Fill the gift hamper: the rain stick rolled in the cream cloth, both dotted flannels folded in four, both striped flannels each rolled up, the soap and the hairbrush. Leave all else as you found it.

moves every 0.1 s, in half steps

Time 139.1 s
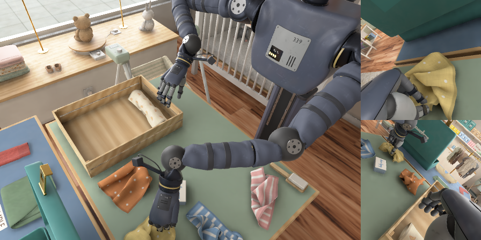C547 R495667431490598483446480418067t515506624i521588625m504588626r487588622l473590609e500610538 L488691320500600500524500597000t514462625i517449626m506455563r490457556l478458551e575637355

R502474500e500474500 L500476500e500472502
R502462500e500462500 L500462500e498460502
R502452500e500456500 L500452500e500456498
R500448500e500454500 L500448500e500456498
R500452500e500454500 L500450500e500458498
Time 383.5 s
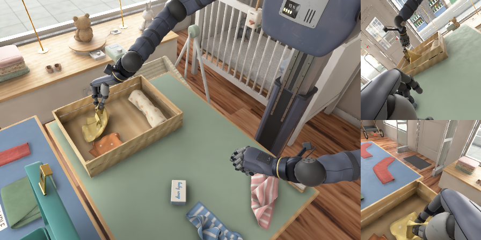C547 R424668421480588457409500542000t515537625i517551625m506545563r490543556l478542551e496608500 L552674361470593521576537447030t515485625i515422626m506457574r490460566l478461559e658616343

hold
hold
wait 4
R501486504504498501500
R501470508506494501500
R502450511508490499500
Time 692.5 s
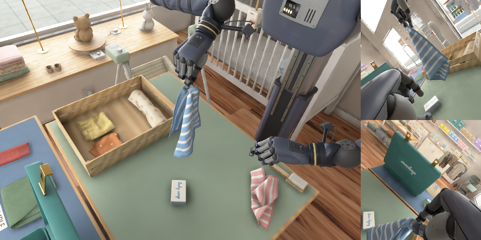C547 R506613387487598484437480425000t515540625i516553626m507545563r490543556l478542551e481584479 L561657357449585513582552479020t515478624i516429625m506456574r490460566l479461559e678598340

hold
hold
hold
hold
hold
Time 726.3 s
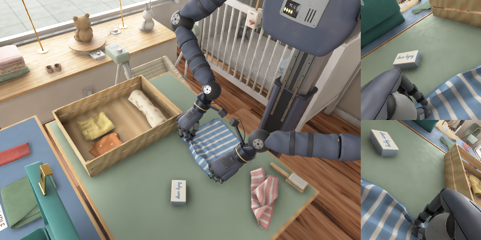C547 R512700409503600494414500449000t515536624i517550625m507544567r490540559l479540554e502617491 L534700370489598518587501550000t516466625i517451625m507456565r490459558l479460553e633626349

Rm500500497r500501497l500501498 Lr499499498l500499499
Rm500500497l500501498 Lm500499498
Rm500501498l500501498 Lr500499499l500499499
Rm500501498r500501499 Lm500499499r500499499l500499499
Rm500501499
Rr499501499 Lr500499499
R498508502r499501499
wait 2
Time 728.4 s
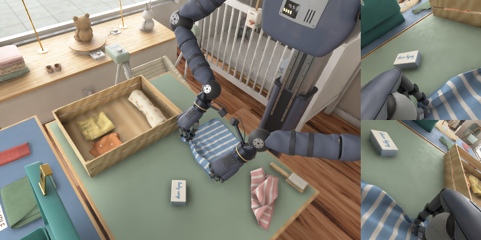C547 R511699409503600495414500449000t515537624i518550625m507545563r490543556l478542551e501617492 L534699370489598518587500550000t514465624i519452625m507455563r490457556l478458551e634626349

R502474500 L502474500
R500472500 L502472500
R500472500 L500470500i503516493
R500468500 L498468498
R498464500498500500500 L498464498t503483495
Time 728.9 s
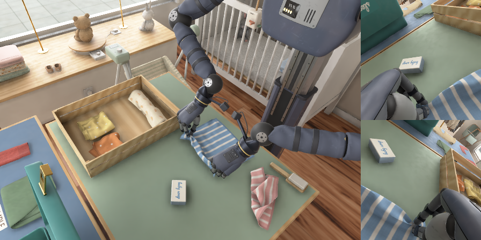C547 R512692409503600494414500449000t515537624i518550625m507545563r490543556l478542551e500615493 L535692370489598518587501550000t513465624i517452625m507455563r490457556l478458551e635624346

R496462497498498502500e485482504 L500462498500498502500t503482495
R495458495497498504500 L498458498i503516493
R495454493497496504500 L497456495497498504500t504481494
R493452493497496504500 L495452493e501486484
R489450492495496503500 L497450495497498504500e501486484
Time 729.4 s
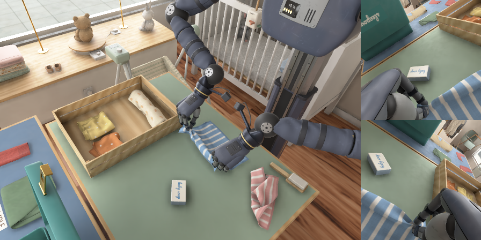C547 R510681408501600492415497448000t515537624i518550625m507545563r490543556l478542551e496610495 L534681369487598516586503551000t512465625i517452624m507455563r490457556l478458551e636622343

R489450490495496503500 L495450495497498506500e500488486
R489452490495496503500 L493450493
R489452490 L493450493497498504500
R487452490498496502500 L491452492497498504500
R484450487497496504500e484476497 L489452490497498504500
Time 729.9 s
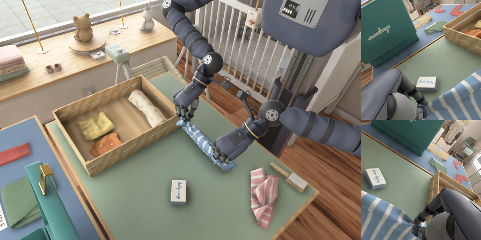C547 R507667405499599488417492445000t515537625i518550625m507545563r490543556l478542551e493606496 L532666366482598514585508553000t513465625i517452624m507455563r490457556l478458551e636619340

R482452487497496504500e482474497 L488452488
R482450485495496503500e484476497 L486452488499500504500
R481450483 L484452485497498504500
R479450482498498502500 L482450485497498504500
R478454484497498504500 L482452485
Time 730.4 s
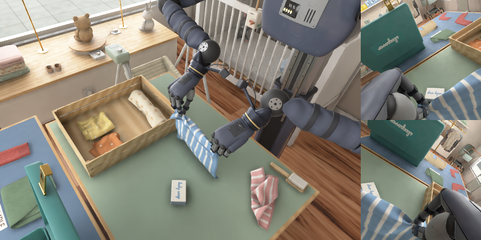C547 R503655401497599486419489443000t515537625i518550625m507545563r490543556l478542551e489600495 L529655363480597512584511554000t513465625i517452624m507455563r490457556l478458551e633615337

R480458487497498504500 L484458485500500502500
R484468487498498502500 L486468490500498502500
R487476490 L491478492498498502500e489490492
L495488495
R498496500
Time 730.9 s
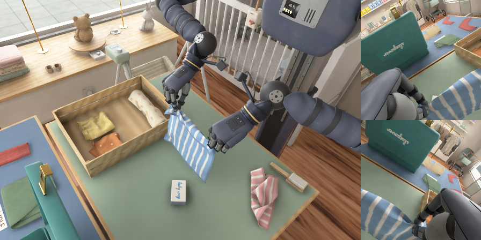C547 R498646398495599484420487442000t515537625i518550625m507545563r490543556l478542551e487596494 L525646360478597510583513554000t513465625i517452624m507455563r490457556l478458551e629612334

hold
hold
hold
hold
hold
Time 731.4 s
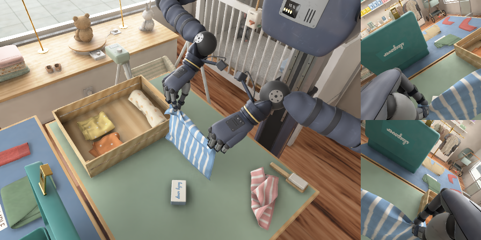C547 R498646398495599484420487442000t515537625i518550625m507545563r490543556l478542551e487596494 L525646360478597510583513554000t513465625i517452624m507455563r490457556l478458551e629612334

hold
hold
hold
hold
hold
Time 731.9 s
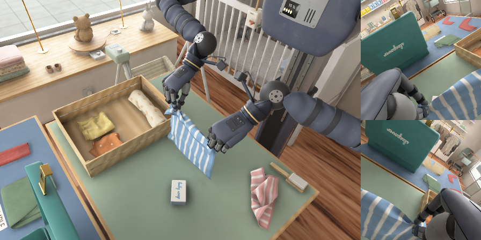C547 R498646398495599484420487442000t515537625i518550625m507545563r490543556l478542551e487596494 L525646360478597510583513554000t513465625i517452624m507455563r490457556l478458551e629612334

hold
hold
hold
hold
hold
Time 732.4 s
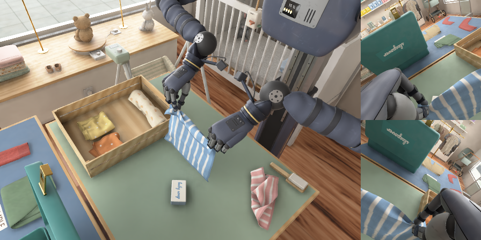C547 R498646398495599484420487442000t515537625i518550625m507545563r490543556l478542551e487596494 L525646360478597510583513554000t513465625i517452624m507455563r490457556l478458551e629612334

hold
hold
hold
hold
hold
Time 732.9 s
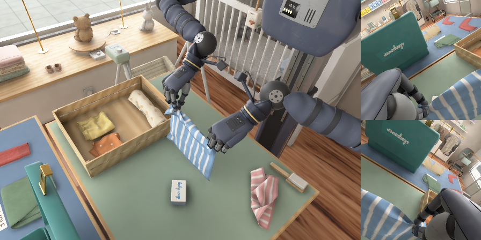C547 R498646398495599484420487442000t515537625i518550625m507545563r490543556l478542551e487596494 L525646360478597510583513554000t513465625i517452624m507455563r490457556l478458551e629612334

hold
hold
hold
hold
hold
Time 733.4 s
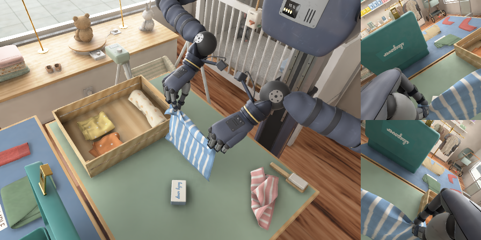C547 R498646398495599484420487442000t515537625i518550625m507545563r490543556l478542551e487596494 L525646360478597510583513554000t513465625i517452624m507455563r490457556l478458551e629612334

hold
hold
hold
hold
L502500500
R502502498 L504504501
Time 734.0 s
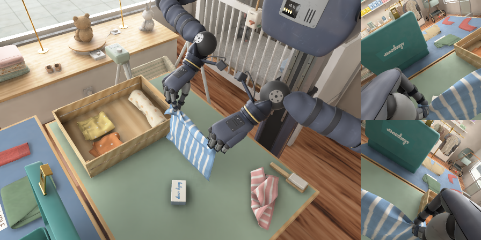C547 R498646398495599484420487442000t515537625i518550625m507545563r490543556l478542551e487596494 L525646360478597510583513554000t513465625i517452624m507455563r490457556l478458551e629612334

R506508499 L506508501
R512514500500498500500 L510514500502502500500
R514518502500498498500 L514518500
R518520503 L520522503502500498500
R521524506501500496500e503506496 L521522508503500496500
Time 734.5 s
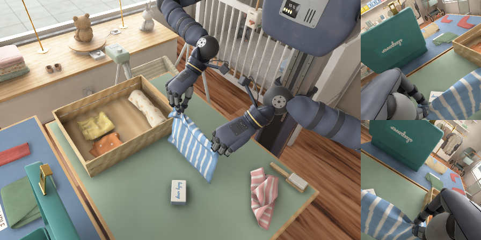C547 R502650398497599484420488441000t515537625i518550625m507545563r490543556l478542551e488599494 L529650361479597512583512554000t513465625i517452624m507455563r490457556l478458551e633613335

R521524509e502504498 L521524509
R520522511503500496500e506510503 L520524511503500496500
R524524514503500494500e509514506 L522524514503500494500
R526524516503500494500e507512505 L526524516503500494500
R527524519505500495500 L527524519503500494500
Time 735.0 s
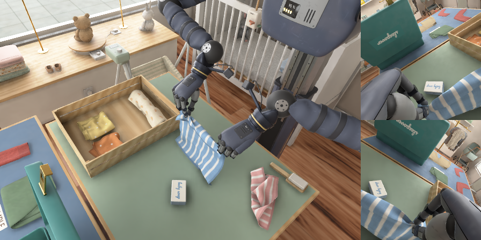C547 R507656401500599486420492441000t515537625i518550625m507545563r490543556l478542551e490601494 L534656364482597514584508554000t513465625i517452624m507455563r490457556l478458551e637615336

R527524521505500495500 L529524519505500495500
R529526521505500493500 L529524519505500493500
R527528521505500493500 L527526519505500493500
R527528519505500493500 L527528521506500491500
R527528519506500491500 L527530521506500491500
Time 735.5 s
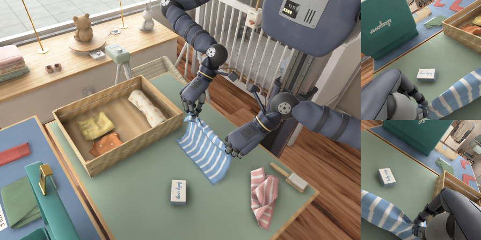C547 R516664407507599491420500441000t515537625i518550625m507545563r490543556l478542551e492604496 L542664370489598519584499554000t513465625i517452624m507455563r490457556l478458551e641616338

R527530519508500491500 L527530519506500491500e512500502
R527530519508500491500 L529532519506500491500
R527530519506500491500 L527530519508500491500
R527530519506500489500 L527530519508500489500
R525530518508500489500 L527530519506500489500
